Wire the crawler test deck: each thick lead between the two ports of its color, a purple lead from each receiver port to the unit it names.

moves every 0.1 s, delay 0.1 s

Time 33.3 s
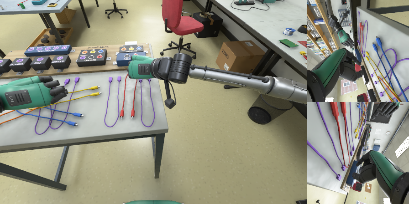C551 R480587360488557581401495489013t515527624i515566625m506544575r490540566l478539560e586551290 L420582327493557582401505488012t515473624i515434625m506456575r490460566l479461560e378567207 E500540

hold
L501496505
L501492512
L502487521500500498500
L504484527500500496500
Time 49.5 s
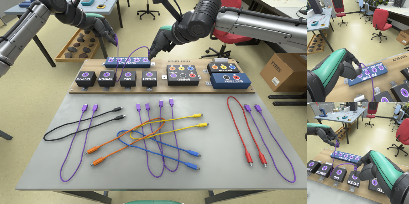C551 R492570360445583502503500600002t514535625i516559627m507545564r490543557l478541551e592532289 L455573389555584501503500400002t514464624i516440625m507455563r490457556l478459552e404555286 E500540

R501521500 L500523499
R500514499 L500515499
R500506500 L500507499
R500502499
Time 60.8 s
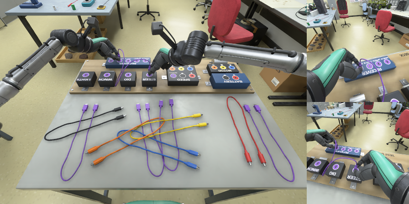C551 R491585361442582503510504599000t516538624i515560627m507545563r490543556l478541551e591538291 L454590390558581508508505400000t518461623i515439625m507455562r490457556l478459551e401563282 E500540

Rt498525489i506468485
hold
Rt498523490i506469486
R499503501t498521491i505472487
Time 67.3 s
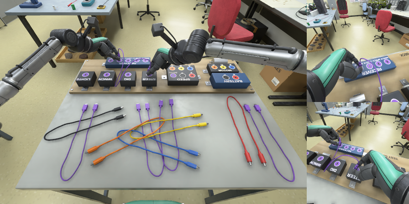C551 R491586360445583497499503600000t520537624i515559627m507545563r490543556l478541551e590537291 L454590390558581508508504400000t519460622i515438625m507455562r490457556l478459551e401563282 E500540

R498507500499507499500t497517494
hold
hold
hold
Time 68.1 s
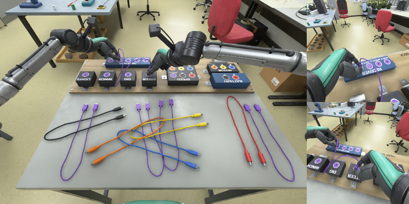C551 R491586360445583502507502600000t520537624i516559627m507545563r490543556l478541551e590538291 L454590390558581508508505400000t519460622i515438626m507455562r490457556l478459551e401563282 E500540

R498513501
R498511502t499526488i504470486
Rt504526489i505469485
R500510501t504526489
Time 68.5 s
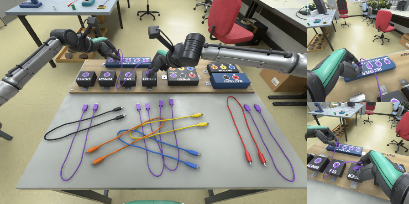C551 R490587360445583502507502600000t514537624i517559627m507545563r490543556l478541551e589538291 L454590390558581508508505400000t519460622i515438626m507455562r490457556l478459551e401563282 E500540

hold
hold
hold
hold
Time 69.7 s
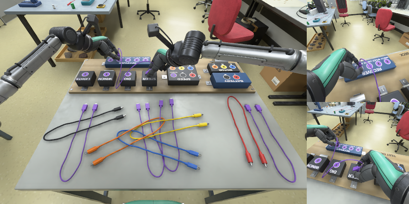C551 R490587359446584501507503600006t515531624i515562625m507543570r490541563l478540557e589537291 L454589389557582507507503400002t518463623i515436626m507455562r490457556l478459551e401562282 E500540

R499493500499500484500t500499500i500501500r500500502 L504493501498499517500
R498491500499500480500m500500502 L506490502498499522500
R498492501499500479500l500500501 L506492501497500522500e513478516
R497492501499500479500t500501500 L506492501496500522500
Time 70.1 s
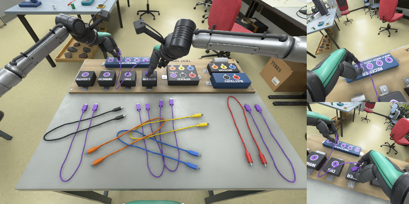C551 R491584359464593501507502600009t515529624i515564625m506543574r490540566l478540558e584532294 L455587389538593504508501400003t518463623i515435626m507455562r490457556l478459551e404557285 E500540

R497491501498500478500 L506491502497500523500
R497492500498499478500l501499501e467480509 L506491502497500523500
R498493500499499480500e469482507 L506492501497500522500i500501500
R499495500500500487500 L504495500498499514500t499503501m500501505r500502503l501502502
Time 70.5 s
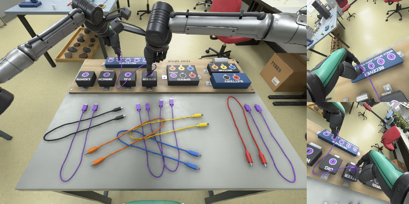C551 R491581360493600499507502600008t515530624i515564625m507543574r490540566l479539559e572525298 L456584390508600499508499400003t518463623i515435626m507455562r490457556l478459551e411549292 E500540

Lt498505501m500502507r500502506l501502505
L499500500500500501500t497505501m499501508r500500505l500501504
L500500500t498504501r500501503l500501503
Lr500500502l500499503
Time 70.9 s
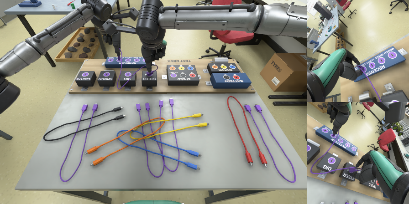C551 R491580360501600499508501600008t515530624i515564625m507543574r490540566l479539560e567522299 L456583390499600498508498400006t516468624i515435626m506457570r490459561l478461555e415546294 E500540

Lm500500502l500500503
Lt499501500m500500502r500500502l500500504
R500502500 L501501499m500500502r500500502
Lm500500502
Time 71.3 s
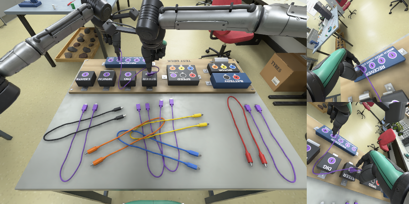C551 R491580360501600499508501600008t515530624i515564625m507543574r490540566l479539560e567522299 L457583390499600498508498400008t515470624i515436626m506457572r490459563l478461559e415546294 E500540

Lr500500502l501500500
hold
Lm500499501r500501501
hold
L499501500t500496500i500507499
L498502501
L498502502t500496500i501506500
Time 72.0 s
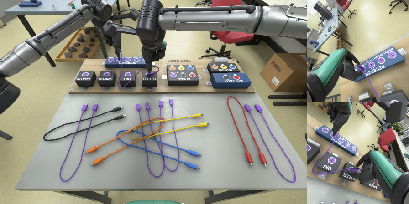C551 R491581360501600499508501600008t515530624i515564625m507543574r490540566l479539560e567522299 L457584390499600498508498400008t515469624i515437626m506456574r490460566l479461559e415547294 E500540

Lt500496500i501504500
Lt500496500i501504500
Lt500496500i500505500
L500502499t500500499i500503500
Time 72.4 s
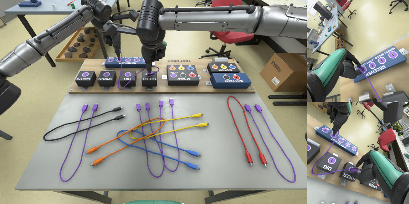C551 R491581360501600499508501600008t515530624i515564625m507543574r490540566l479539560e567522299 L456584390499600498508498400000t515465624i516443626m506456575r490460566l479461559e415547294 E500540

L500505499t501493498i501507497m500500499r500500499
L500507500t501490497i502510496m500500497r500499498l500500498
Lt501489497i502510496r500500497
L499506500t501489497i502511497m500500497r500500497l500500497
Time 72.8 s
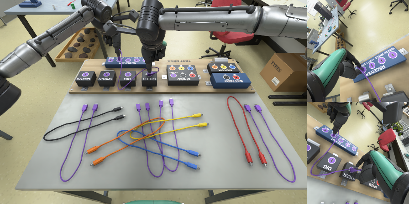C551 R491581360501600499508501600008t515530624i515564625m507543574r490540566l479539560e567522299 L456585391499600499508499400000t515463624i516446625m506456573r490460565l479461559e415547294 E500540

Lt501488497i502512496m500500497r500500497
Lt501487496i502513495m500500497l500500498
L499507499t501486495i502514494m500500497r500499498l500499498
L498508499t501485495i502515494m500500497r499499498
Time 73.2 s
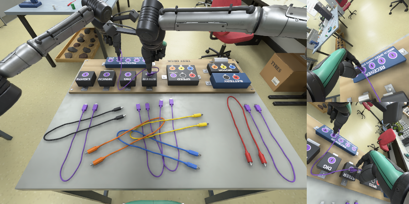C551 R491581360501600499508501600008t515530624i515564625m507543574r490540566l479539560e567522299 L456585391499600499508499400000t515462624i517446626m506456569r491460561l479461556e415547295 E500540

L498509498t502484494i502516493m500500497r499499498l501499498
L497510498t502483494i502517493m500500497r500499498l500499498
L497512498t502482493i503518492m500499498r500499498
L497514498t503481493i504519492m500499498r500499498l500499498
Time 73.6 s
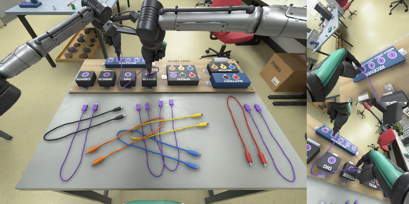C551 R491581360501600499508501600008t515530624i515564625m507543574r490540566l479539560e567522299 L456585391499600499508499400000t514462624i516447625m506456566r490459559l479459554e415547294 E500540

L497516499
L497518499
R499501501 L496520499t503481492i504520491m500500499r500499499
hold
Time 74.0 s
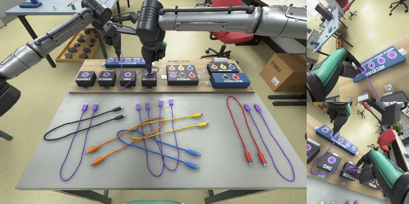C551 R491581360501600499508501600008t515530624i515564625m507543574r490540566l479539560e567522299 L456585391500600500508500400000t514462624i516447625m506455564r490458557l478458552e414548295 E500540

L497516499
L497511499
L497506499
L497505500
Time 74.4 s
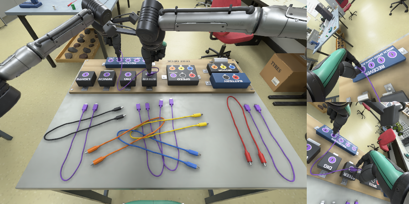C551 R491581360501600499508501600008t515530624i515564625m507543574r490540566l479539560e567522299 L456585391500600500508500400000t514462624i517448625m506455563r490457557l478458552e414548294 E500540

hold
L498505499
hold
L498505499
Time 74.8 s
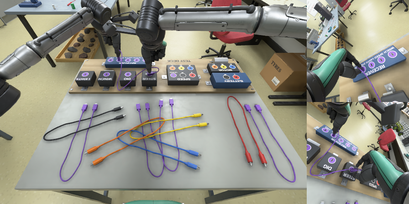C551 R491581360501600499508501600008t515530624i515564625m507543574r490540566l479539560e567522299 L456585390499600499508499400000t514462624i517448625m506455563r490457557l478458552e414548294 E500540

Rt500497500i500502500 L498504499t503482494i503515493
L499503500t502493497i501504497m500502503r500501502l500500501
L500502500t501506500i499490500m500501508r500502507l501502506
L500501500t500510500i497486500m500499508r500502508l500502504
R500496500 L500498500t500511501i497484501m500500508
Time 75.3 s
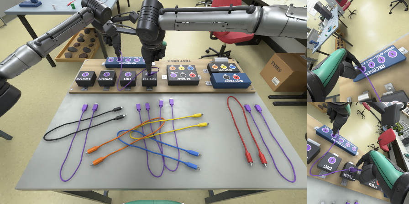C551 R491581360501600499508501600012t515527624i515566625m507543574r490540566l479539560e567522299 L456585390499600498508498400000t515464624i517445624m506456569r490459561l479460555e415548294 E500540

R500488500 L500494500i498491501m500501504r500501503l500500502
R500477500 L501490500t500503500i499498500m500501502l500500503
R500468500500499500500 L500487500i500501500r500500501l500500502
R507464497501496499500 L501484500t500499500l500500502
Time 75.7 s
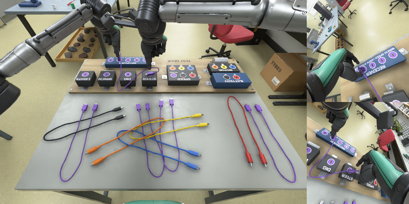C551 R491575360501600499508501600012t515527624i515566625m507543574r490540566l479539560e567521298 L456583390499600498508498400014t515473624i515433625m507457574r490460565l478460558e415547294 E500540

R521465493504491496500e523481489 L500481500l501500501
R534474488508484493500 L499480499499499503500
R542485485512477491500 L495480498499498507500
R544496483513473489500 L492485497499498512500
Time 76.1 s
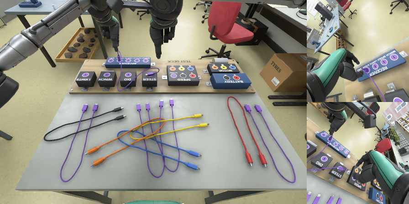C551 R500563357507599507491493599012t515527624i515566625m507543574r490540566l479539560e576514294 L456576390497600497509498400012t515473624i515434625m507457574r490460566l479460559e416544295 E500540

R541500484513472489500 L488492497498497516500
R538501485513472488500e550507465 L487497497498496518500
R538502485514472488500e548509460 L486499496498495519500
R539501485514472489500 L486499496498496519500
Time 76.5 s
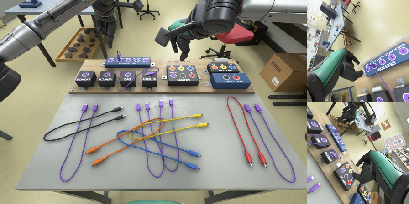C551 R517562352514594530453480586012t515527624i515566625m507543574r490540566l479539560e598517282 L450573389476597494514498401012t515473624i515434625m507457574r490460566l479460559e419540296 E500540

R539501485513472489500 L488500496497496519500
R539501486513472489500 L488500497497496519500
R540502486513472488500 L487501497498496519500
R538502487513473489500 L487502497498496518500e512495503
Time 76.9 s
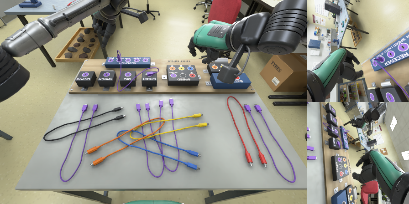C551 R532563347511584553421475556012t515527624i515566625m507543574r490540566l479539560e615523263 L444572387452587489520498402012t515473624i515434625m507457574r490460566l479460559e424537298 E500540

R534501488512475490500 L489502497498496517500
R532501490511477490500 L489501497498496515500
R531501491510479491500 L490501497499497514500
R531502491510479491500 L489502497499497514500
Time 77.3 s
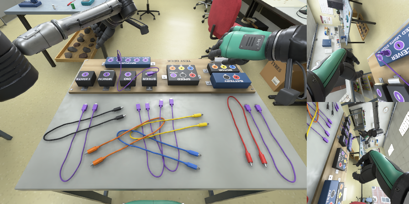C551 R546562343501573569404481522012t515527624i515566625m507543574r490540566l479539560e623530244 L438572386435574483525501403012t515473624i515434625m507457574r490460566l479460559e429536299 E500540

R533502490510478491500 L489503497498497514500
R538502489511477490500 L486504497498497513500
R543501487511477490500 L483504496499498511500
R546502486510480492500 L482506495499499507500
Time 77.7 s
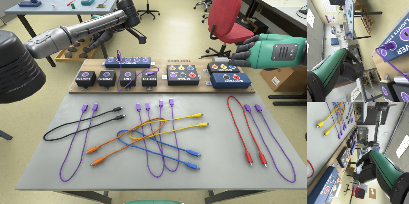C551 R559563340488563577401491491012t515527624i515566625m507543574r490540566l479539560e625535232 L433573385423560479528503404012t515473624i515434625m507457574r490460566l479460559e432537300 E500540

R547504486507485494500 L483508496
R540509487504491496500e498509485 L487509497500499501500
R531513490e498510489 L492510498
R520514494 L496509499
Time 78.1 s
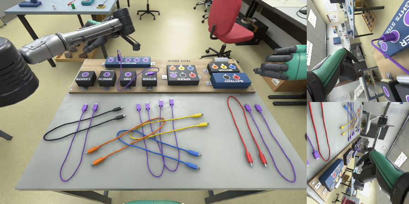C551 R576565335478556580404499473012t515527624i515566625m507543574r490540566l479539560e625539224 L427576383420556478529504404012t515473624i515434625m507457574r490460566l479460559e428539299 E500540

R511512497 L499507500
R504508499 L500504500
hold
hold
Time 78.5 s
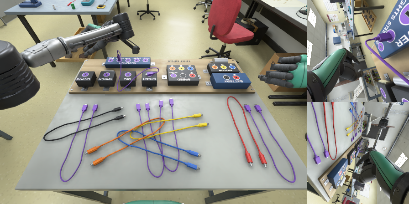C551 R580569334478556579404500473012t515527624i515566625m507543574r490540566l479539560e624541221 L426579383420556478529504404012t515473624i515434625m507457574r490460566l479460559e428540299 E500540

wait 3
R499499499 L499499500
hold
R500499500
hold
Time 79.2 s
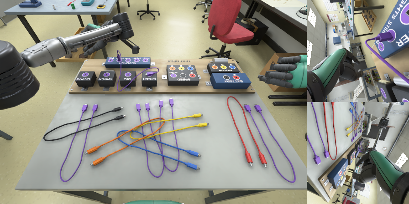C551 R580569334478557579404500473012t515527624i515566625m507543574r490540566l479539560e624541222 L426579383420556478529504404012t515473624i515434625m507457574r490460566l479460559e427540299 E500540

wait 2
B500499500
B498494500
B496487500
B493478500
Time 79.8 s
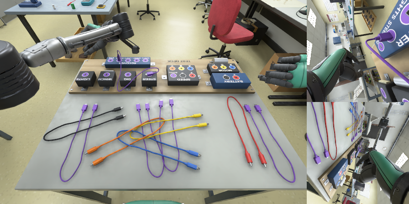C551 R580569334478557579404500473012t515527624i515566625m507543574r490540566l479539560e625541222 L426579383420556478529504404012t515473624i515434625m507457574r490460566l479460559e428540298 E500540

B491471500
B488464500
B487459501
B486454501
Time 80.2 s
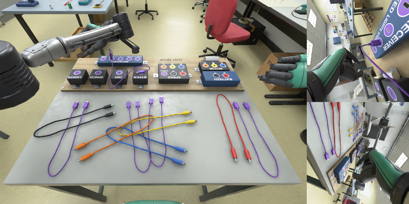C551 R580569334478557579404500473012t515527624i515566625m507543574r490540566l479539560e625541222 L426579383420556478529504404012t515473624i515434625m507457574r490460566l479460559e428540299 E500540

B485450501
B483448500
B483447500
B483447500
